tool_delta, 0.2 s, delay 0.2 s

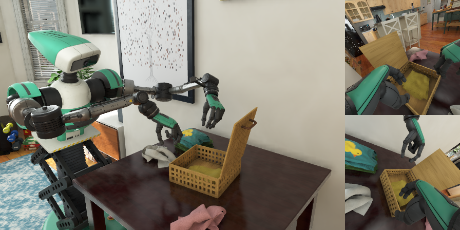R -29 459 1026, 1 100 -2, 100 -1 8, 39, tips 15 20 124, 24 73 126, 6 74 125, -10 40 66, -21 39 59. L 136 416 1104, -33 91 -23, -41 9 91, 30, tips 15 -24 124, 24 -70 126, 6 -69 125, -10 -41 66, -22 -39 60. Camera 1352, -1 32 95, 100 3 0

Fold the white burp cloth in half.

R540469521502500487501t500500500i500499500m500499500r500500500l500500500 L506510475499509502499t500500500i500500500m500500500r500500500l500500499
